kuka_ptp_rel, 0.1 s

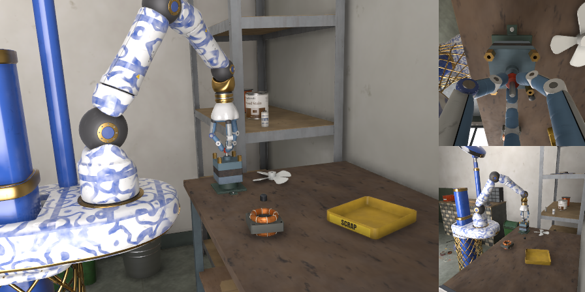R joints -13 26 27 105 -15 53 76, 425 250 142, 0 -1 -100, 87 -49 0, 13, tips 0 -14 146, 13 8 146, -12 7 147. Torso joints 513. Base. Camera 117 -959 420, 22 95 -21, 97 -24 -5

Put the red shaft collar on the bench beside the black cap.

PTP_REL {A1 0.21, A2 -0.93, A3 0.21, A4 -0.79, A5 0.66, A6 1.59, A7 -0.55}
GRIP(0.4)
SET_thumb({thumb_x 0.0, thumb_y 1.5, thumb_z -1.5})
SET_index({index_x -2.0, index_y -1.0, index_z -2.0})
SET_middle({middle_x 1.6, middle_y -0.6, middle_z -2.0})
